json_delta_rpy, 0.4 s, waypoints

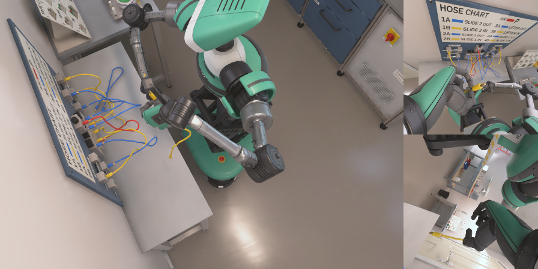R 317 107 982, 37 89 -29, -92 38 0, 14, tips 17 26 106, 17 68 108, 6 44 74, -10 40 66, -22 39 59. L 359 153 1360, -36 -71 -61, -86 0 51, 0, tips 17 -38 107, 23 -54 108, 6 -46 62, -11 -43 55, -22 -42 50. Base. Camera 428 619 2209, -15 -33 -93, -88 47 -2

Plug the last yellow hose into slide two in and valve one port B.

{"right": {"position": {"x": 55.1, "y": 59.6, "z": -56.3}, "rotation": {"roll": -3.4, "pitch": -8.6, "yaw": 0.7}, "thumb": {"thumb_x": -0.7, "thumb_y": 0.3, "thumb_z": 0.1}, "index": {"index_x": -0.3, "index_y": 0.3, "index_z": -0.2}, "middle": {"middle_x": -0.3, "middle_y": 0.3, "middle_z": -0.1}, "little": {"little_x": 0.4, "little_y": 0.2, "little_z": -0.7}}, "left": {"position": {"x": -0.2, "y": 0.0, "z": -0.2}, "thumb": {"thumb_x": 1.1, "thumb_y": -10.6, "thumb_z": -6.0}, "index": {"index_x": -2.3, "index_y": 10.0, "index_z": -6.4}, "middle": {"middle_x": 0.0, "middle_y": 0.0, "middle_z": 0.1}, "ring": {"ring_x": -0.2, "ring_y": -0.3, "ring_z": -0.2}, "little": {"little_x": 0.4, "little_y": 0.0, "little_z": -0.1}}, "base": {"forward": -0.1, "left": 0.0, "turn_left": 0.0}}
